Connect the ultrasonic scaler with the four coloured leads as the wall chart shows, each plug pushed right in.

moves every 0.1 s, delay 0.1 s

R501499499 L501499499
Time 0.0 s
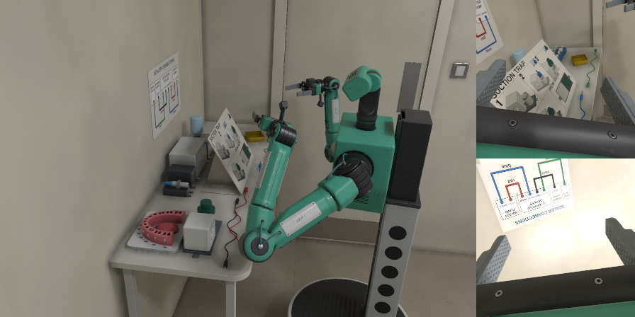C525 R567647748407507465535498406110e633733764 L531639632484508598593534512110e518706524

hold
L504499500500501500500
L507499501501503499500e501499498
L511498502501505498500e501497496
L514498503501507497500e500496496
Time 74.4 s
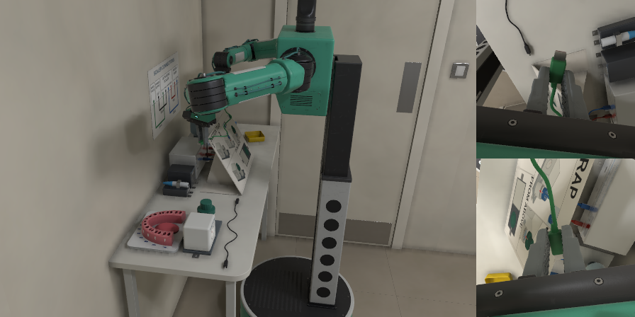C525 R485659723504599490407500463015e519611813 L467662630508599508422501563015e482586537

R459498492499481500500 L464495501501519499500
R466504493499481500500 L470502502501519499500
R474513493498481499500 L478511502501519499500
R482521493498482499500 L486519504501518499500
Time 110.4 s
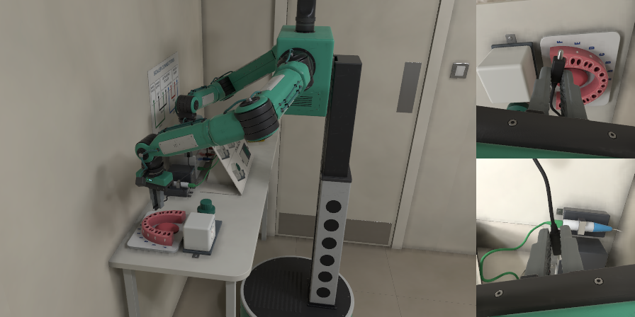C525 R453688647501600491401500487012e486640739 L438687550504600508409500540012e516595515

R495502550499486500500 L495502552500511501500
R504503552499486500500 L503501553500510501500
R508504552499486500500 L507502553500510500500
R508505552499486499500 L507504552500510500500
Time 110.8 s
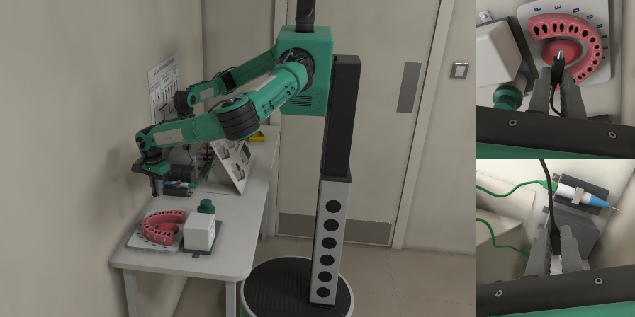C525 R450689668503599490406500466012e489639757 L433688572504600507416499555012e504598520

R507505552499485499500 L507505553501510500500e473508518
R508505552499485499500 L507504553501511500500e472507520
R510505547499484499500 L508504554500512500500e471508522
R511506541499483498500 L511505553500513499500e471510524
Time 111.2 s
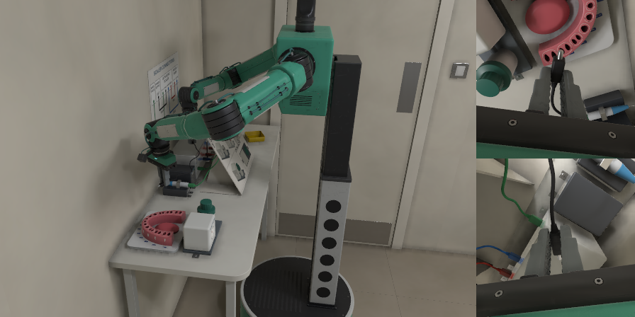C525 R453692693507599489417499444012e497637777 L437691597506600507428499569012e493602528

R512506532499484498500 L512506552501514498500e471512527
R512505525499484498500 L513508551501515498500e472511528
R512506518499484497500 L514510550501516498500
R511506514499484497500 L515510549502518498500
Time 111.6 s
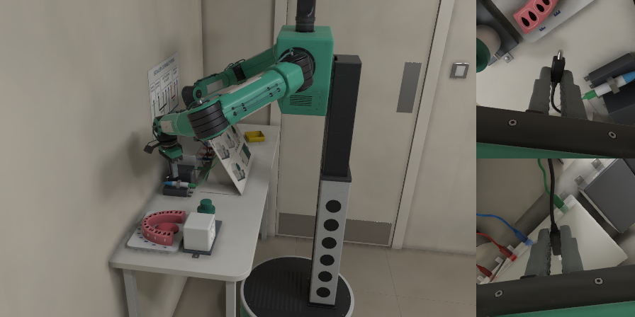C525 R459694706513599489434500425012e503635788 L442695619509599506444501583012e482606539

R511506511499484497500 L515510549502518498500
R512505510498485497500 L515509548501518498500
R512505510498486498500 L516510547501518497500e476512540
R511506509499486498500 L516510547501518497500e478511541
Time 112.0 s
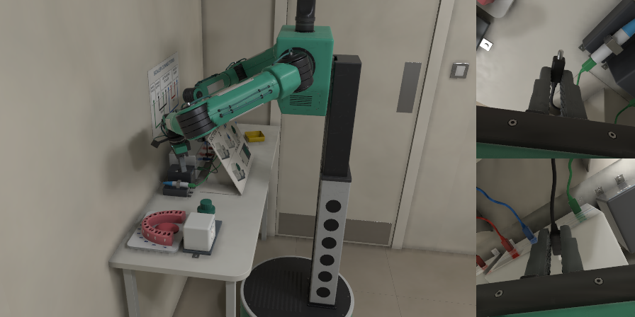C525 R463697710520598490453500412012e506634791 L449699640515599504469501595012e471612553

R511507507499487498500 L516511548501518498500e481513542
R510508505499488498500 L517513548501518498500e483515546
R510510504499489498500 L518514548501517497500e485515548
R509513502500490498500 L518515547501515497500
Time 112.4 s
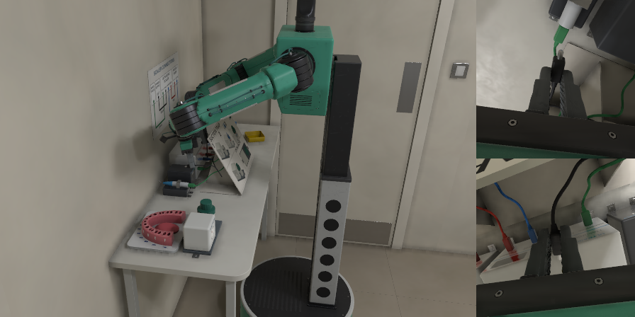C525 R467701713524597492471499404012e507634792 L456705661520598501496500600012e463618572

R508518501500492500500 L516519540501513499500
R507522500500493502500 L513522531500510501500
R504524499501495503500 L508523519500506502500
R501526499501498504500 L505522511501503503500
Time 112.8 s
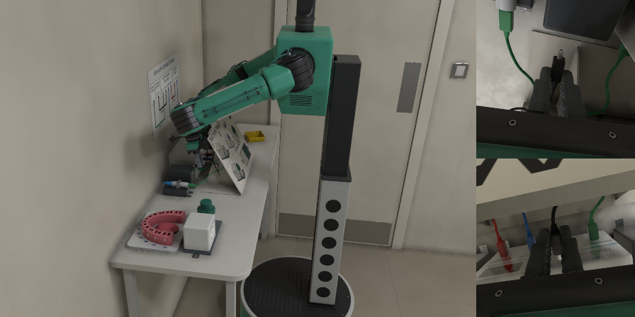C525 R470710713525597495483499402012e508637792 L462714677521598497514500599012e460625591

R499525498501499505500e501506495 L502518505501502504500
R499521498501499504500 L502512502
R500512499 L501505501
R501503500500500501500
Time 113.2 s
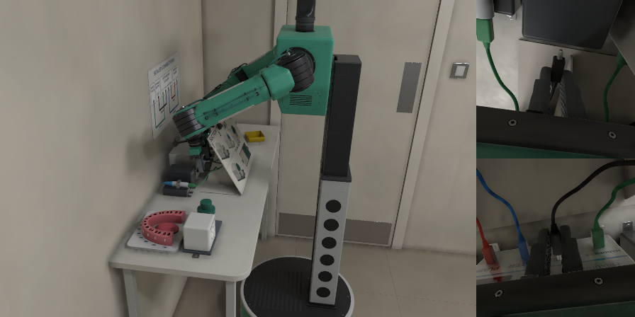C525 R470719713520598496484500401012e509640789 L463721679517598497516500599012e462629596

hold
L501499499
hold
hold
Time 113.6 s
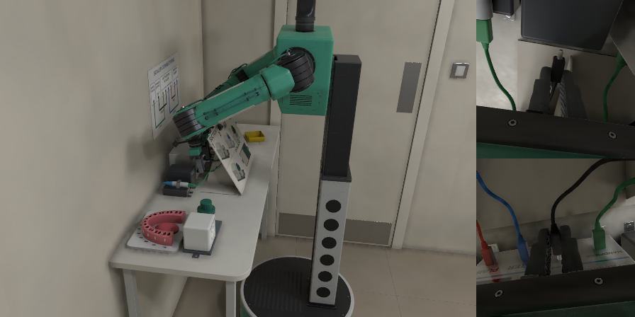C525 R470720713519598496484499401012e509640789 L463721679517598497516500599012e462629596

L501499498
R500499499
hold
R501499499 L501499499
hold
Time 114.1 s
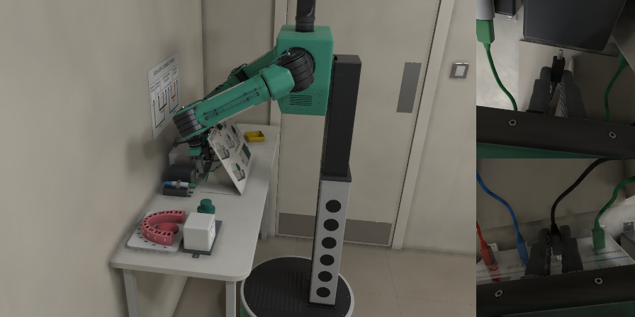C525 R470720713519598496484499401012e509640789 L463721679517598497516500599012e462629595

hold
R501500499500500501500
R501502499
R501504500500500501500
R501505500
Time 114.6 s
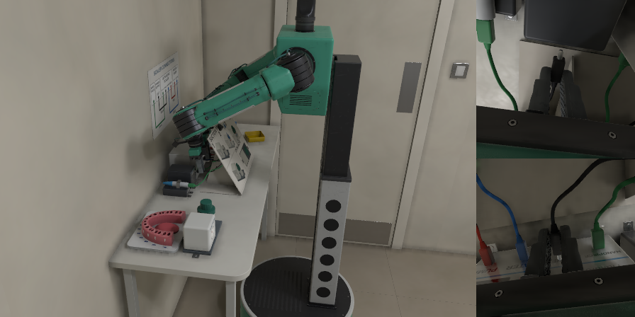C525 R470720713518598496484499401012e509640789 L463721678517598497516500599012e462629595

R501505500500500501500 L501501500
R500505499501500502500 L501503500500500501500
R500505499 L501504500
R501505500 L501504499500500501500
